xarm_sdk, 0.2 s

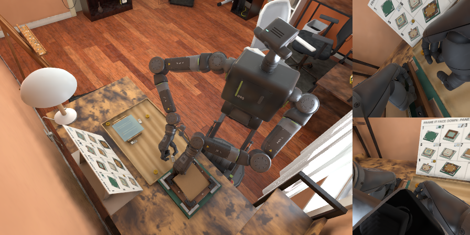R 430 -199 53, 19 59 -78, 96 -28 1, 15, tips 17 26 106, 17 68 108, 6 44 74, -10 40 66, -21 39 60. L 459 -121 45, 5 16 -99, -97 25 0, 0, tips 18 -37 107, 19 -52 107, 6 -45 63, -10 -43 56, -22 -42 51. Base. Camera 893 35 1145, -53 -27 -81, -56 82 8
right.set_servo_cartesian([430.2, -199.0, 53.1, 179.1, -38.4, 74.1])
right.set_gripper_position(130)
right.move_thumb(16.7, 26.0, 106.1)
right.move_index(17.2, 67.7, 107.6)
right.move_middle(6.2, 43.6, 73.9)
right.move_ring(-9.7, 40.5, 66.1)
right.move_little(-21.4, 38.5, 60.4)
left.set_servo_cartesian([458.7, -120.5, 45.2, -179.7, 9.4, -104.6])
left.set_gripper_position(0)
left.move_thumb(17.7, -37.3, 106.7)
left.move_index(19.2, -51.8, 107.3)
left.move_middle(6.4, -44.6, 62.7)
left.move_ring(-9.8, -42.7, 55.7)
left.move_little(-21.9, -41.6, 51.0)
base.move(0.0, 0.0, 0.0)

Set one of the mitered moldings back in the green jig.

right.set_servo_cartesian([424.5, -221.0, 63.9, 179.1, -38.4, 74.1])
right.set_gripper_position(132)
right.move_thumb(16.6, 25.9, 106.1)
right.move_index(17.0, 67.7, 107.9)
right.move_middle(6.2, 43.7, 74.1)
right.move_ring(-9.7, 39.8, 65.2)
right.move_little(-21.3, 38.5, 60.2)
left.set_servo_cartesian([456.7, -121.8, 41.5, -180.1, 9.3, -104.8])
left.set_gripper_position(2)
left.move_thumb(17.9, -49.4, 101.5)
left.move_index(23.1, -37.1, 95.0)
left.move_middle(6.3, -44.7, 62.7)
left.move_ring(-10.7, -42.4, 55.7)
left.move_little(-21.4, -41.1, 51.6)
